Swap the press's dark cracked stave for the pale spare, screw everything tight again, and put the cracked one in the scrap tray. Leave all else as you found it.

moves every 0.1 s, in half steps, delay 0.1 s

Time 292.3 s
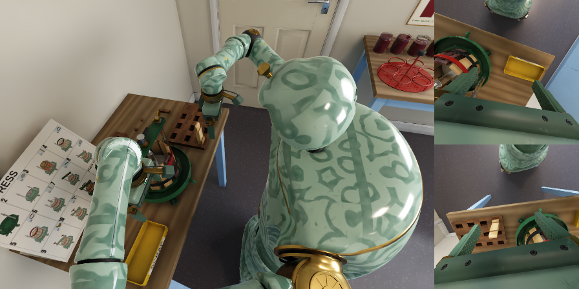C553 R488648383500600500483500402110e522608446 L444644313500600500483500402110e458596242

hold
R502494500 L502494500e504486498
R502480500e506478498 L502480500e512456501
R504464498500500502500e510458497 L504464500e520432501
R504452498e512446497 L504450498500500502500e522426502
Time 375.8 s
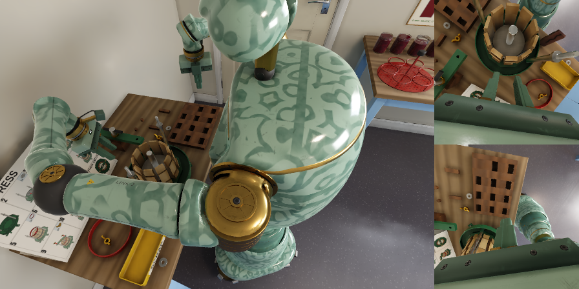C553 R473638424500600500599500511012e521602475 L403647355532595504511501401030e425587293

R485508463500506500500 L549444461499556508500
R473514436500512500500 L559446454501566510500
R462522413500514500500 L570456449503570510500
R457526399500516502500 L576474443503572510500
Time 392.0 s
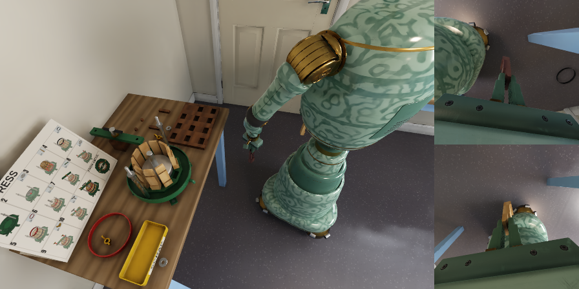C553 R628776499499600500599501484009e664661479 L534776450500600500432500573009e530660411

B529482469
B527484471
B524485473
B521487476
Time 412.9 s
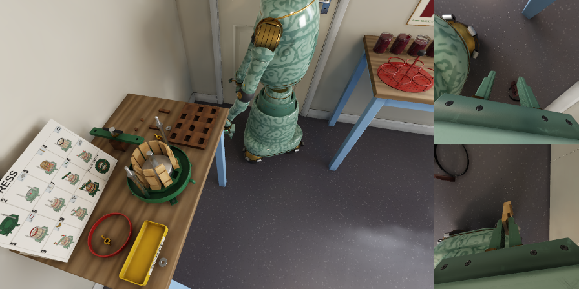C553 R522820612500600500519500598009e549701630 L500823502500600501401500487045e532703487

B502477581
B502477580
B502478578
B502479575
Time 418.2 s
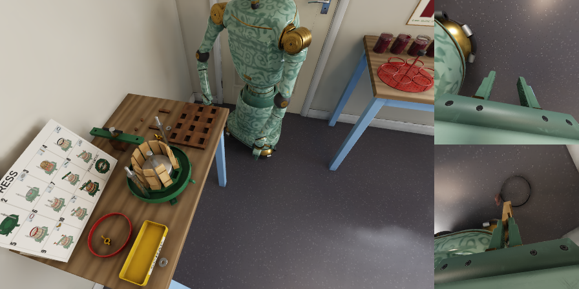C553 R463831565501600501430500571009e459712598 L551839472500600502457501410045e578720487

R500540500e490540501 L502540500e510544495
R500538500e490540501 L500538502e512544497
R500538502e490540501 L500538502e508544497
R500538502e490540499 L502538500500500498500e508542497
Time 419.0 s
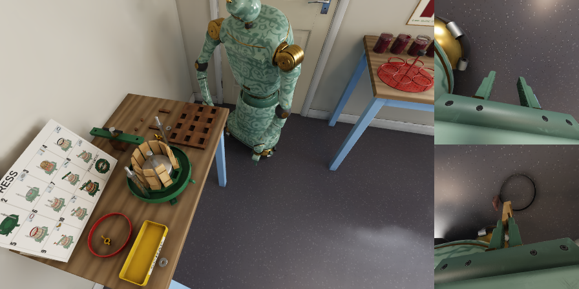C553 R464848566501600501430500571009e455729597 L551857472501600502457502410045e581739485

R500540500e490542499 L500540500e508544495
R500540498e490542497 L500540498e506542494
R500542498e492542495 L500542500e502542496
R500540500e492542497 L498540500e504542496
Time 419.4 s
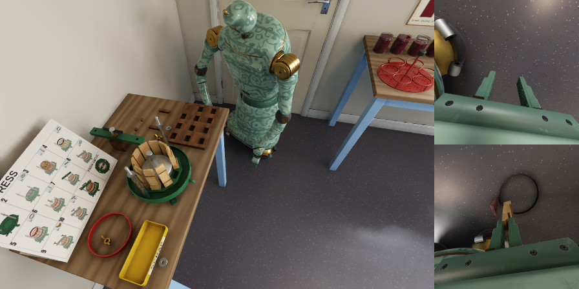C553 R464858566500600501430500571009e453739597 L551866472501600502456502410045e582748484

R498538500e490540499 L496538498e506540494
R498540498e490540497 L498540498498500502500e504542494
R498536498e488538499 L498536498e508540497
R496526498498500502500e486534505 L498528498e516536497
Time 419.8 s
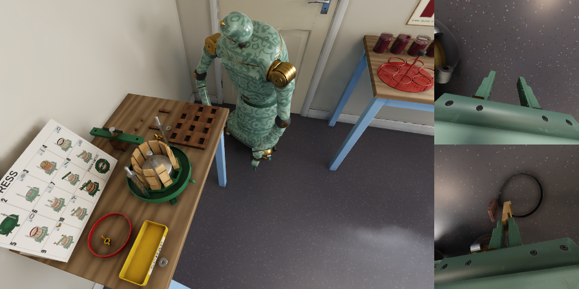C553 R463867565501600501430500571009e451748596 L551875472500600501456501410045e584757483

R496518498e488524505 L498518496e514526497
R498508496 L496508496
hold
hold
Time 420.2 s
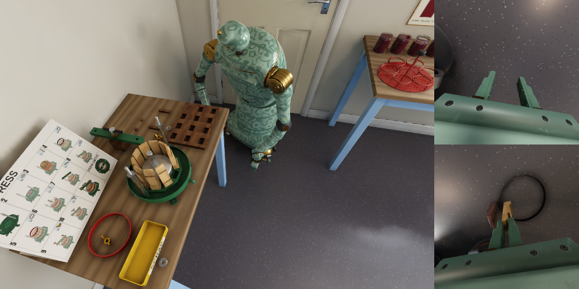C553 R462870564500600500430500571009e449751597 L550878471500600501456500410045e585761482

hold
hold
R502504500
R504508498500502500500
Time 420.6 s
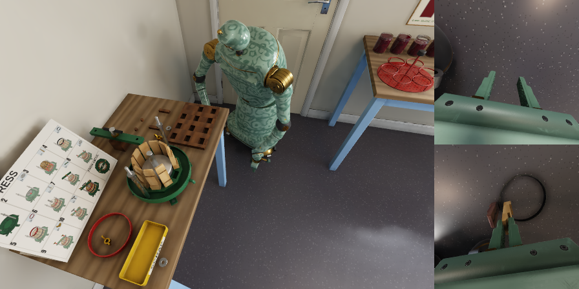C553 R463870565500600500430500571009e449751597 L550878471500600501456501410045e585761482

R506510494
R509514493500502500500
R506516494
R502518498
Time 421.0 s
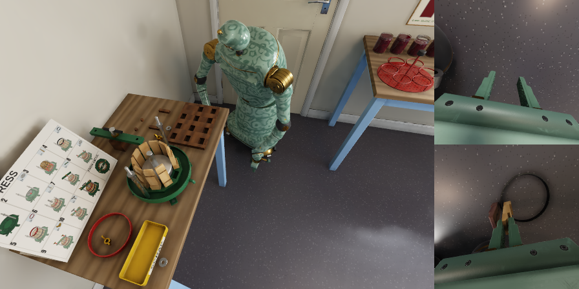C553 R464873563500600500431500572009e452753594 L550878471500600501456501410045e585761482

R500514500
R500510500
hold
hold
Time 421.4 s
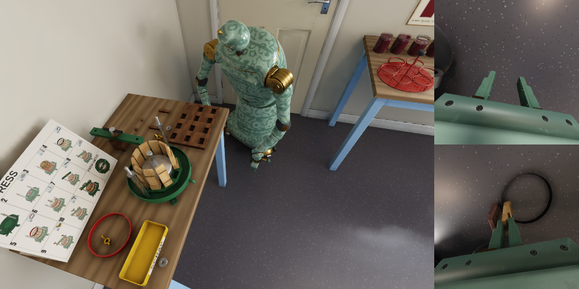C553 R464876563500600500431500572009e453754592 L550878471500600501456501410045e585761482

R500500500
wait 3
R500500498
R500504498
R500508500
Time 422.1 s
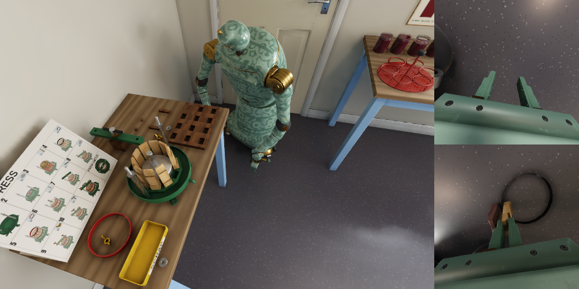C553 R464876563500600500431500572009e454755591 L550878471500600501456501410045e585761482

R500510500
R500510500
R500510500
R500510500
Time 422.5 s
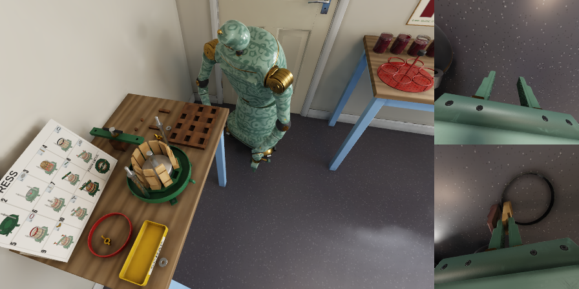C553 R464878563500600500431500572009e455756589 L550878471500600501456501410045e585761482

R500498500
hold
hold
hold
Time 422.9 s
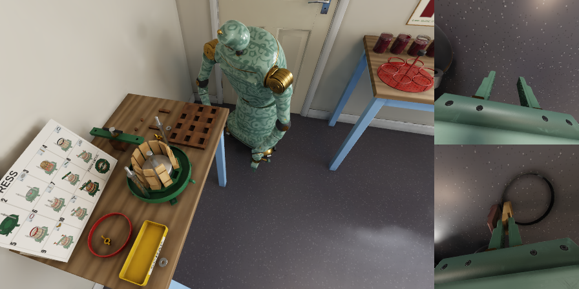C553 R464878563500600500431500572009e455756589 L550878471500600501456501410045e585761482

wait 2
R500500502500500500510
R500500502502500500507
R502500500
hold
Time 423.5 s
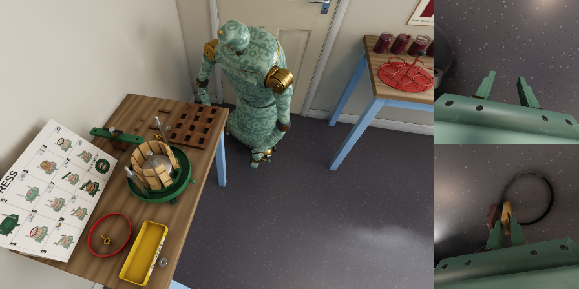C553 R464878563500600501431499572016e455756589 L550878471500600501456501410045e585761482

R500498500
R500490500
R500480500
R500470502
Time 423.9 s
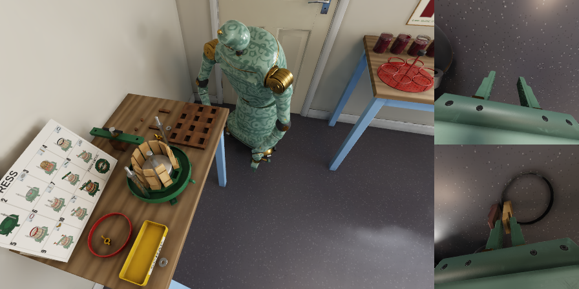C553 R464876563500600501431499572016e453755591 L550878471500600501456501410045e585761482

R500466500
R500472500
R500480500
hold
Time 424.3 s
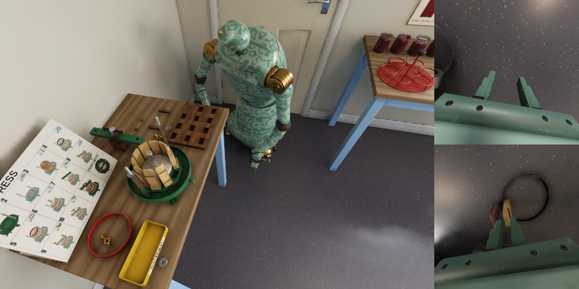C553 R464870563500600501431499572016e450752596 L550878471500600501456501410045e585761482

R504498498498500500540
R515500489498500500540
R517500485500500500540
R511500491500500500512
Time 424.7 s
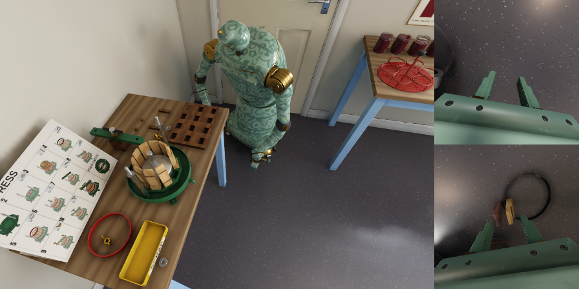C553 R467870561500600500431500572066e451752595 L550878471500600501456501410045e585761482

hold
hold
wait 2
R500506498
R500514498
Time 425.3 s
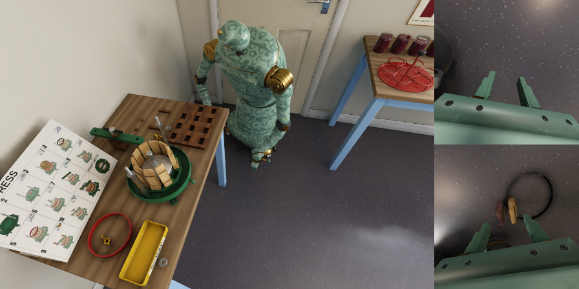C553 R467870561500600500431500572068e452753595 L550878471500600501456501410045e585761482

R500524498
R498530500
R500534500
R500534500
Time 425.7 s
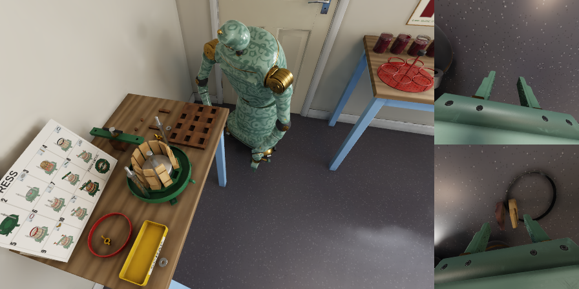C553 R467876560500600500431500572068e455756589 L550878471500600501456501410045e585761482

R500532500
R500532500
R500532502
R500526500
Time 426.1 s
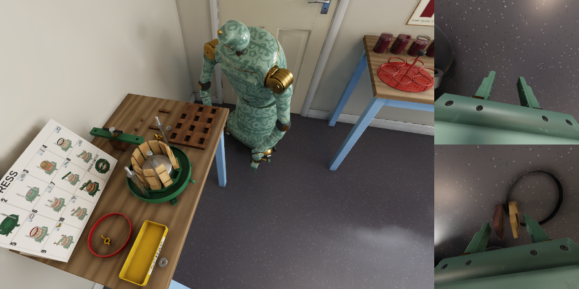C553 R467883560500600500431500572068e461759580 L550878471500600501456501410045e585761482

R498516498
R500508500
hold
hold
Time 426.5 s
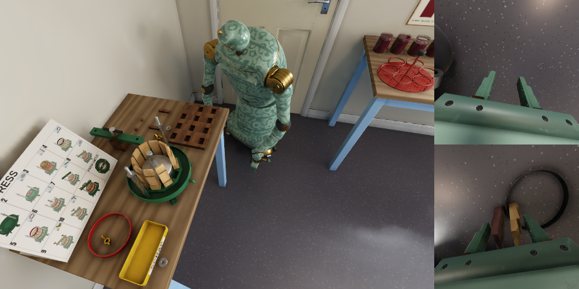C553 R467887560500600500431500572068e465761575 L550878471500600501456501410045e585761482

R500500500500498500488
hold
R500498500500500500500
R500498500
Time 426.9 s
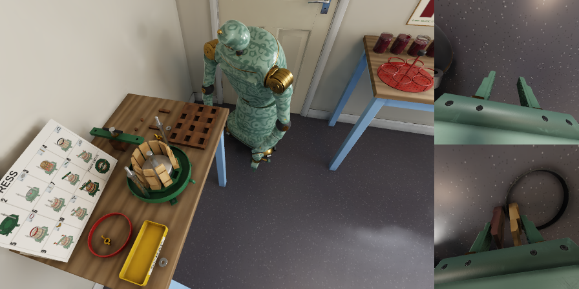C553 R467887560500600500430500572056e465761575 L550878471500600501456501410045e585761482

hold
R500500500500500500495
R500500500
hold
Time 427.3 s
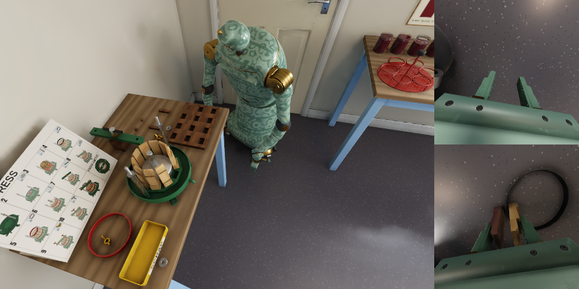C553 R467887560500600500430500572051e465761575 L550878471500600501456501410045e585761482

hold
R500498500500500500496
hold
R500500500500500500496
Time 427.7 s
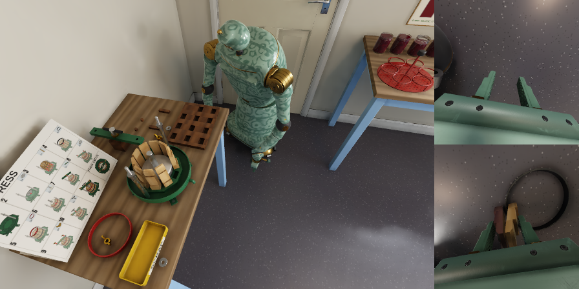C553 R467887560500600500430500572047e465760575 L550878471500600501456501410045e585761482

hold
R500500500500500500496
hold
R500498500500500500496
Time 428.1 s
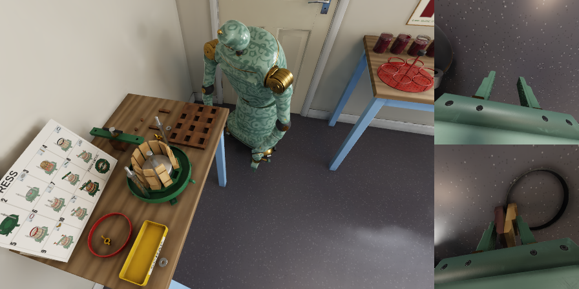C553 R467887560500600500430500572039e465761575 L550878471500600501456501410045e585761482

hold
R500500500500500502496
R500500500
hold
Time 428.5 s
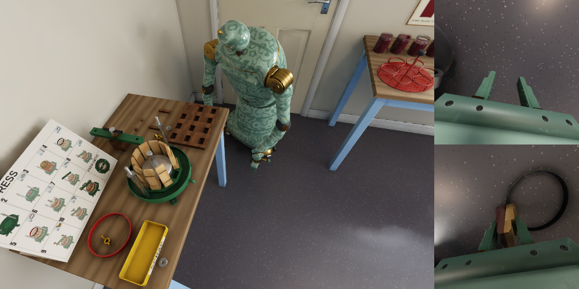C553 R467887560499600500430499572034e465761575 L550878471500600501456501410045e585761482

hold
R500500500500500500466
hold
hold
hold
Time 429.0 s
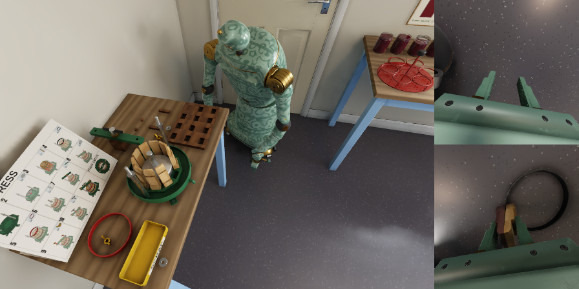C553 R467887560500600500431499572033e465761575 L550878471500600501456501410045e585761482

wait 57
R500496500
R500494500
R502490500
R500486500
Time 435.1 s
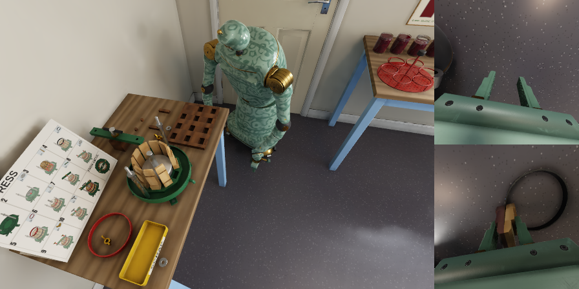C553 R467886560500600500431499572033e463760577 L550878471500600501456501410045e585761482

R500482502
R500478502
R500476500
R500474500
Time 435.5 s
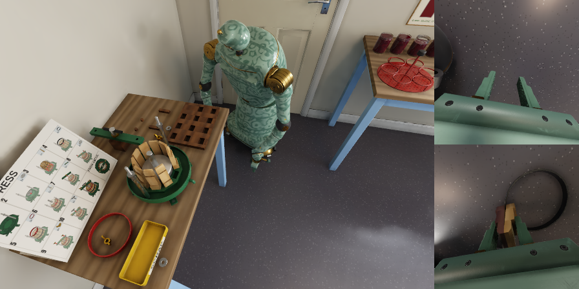C553 R467881561500600500430499572033e459758584 L550878471500600501456501410045e585761482

R500476500
R500478500
R500484500
R500492500
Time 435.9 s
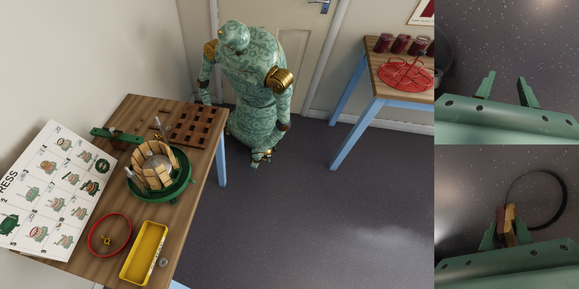C553 R467877560500600500430500572033e455756589 L550878471500600501456501410045e585761482

R500496500
hold
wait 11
R498492500 L500492500
R498484500 L500486500
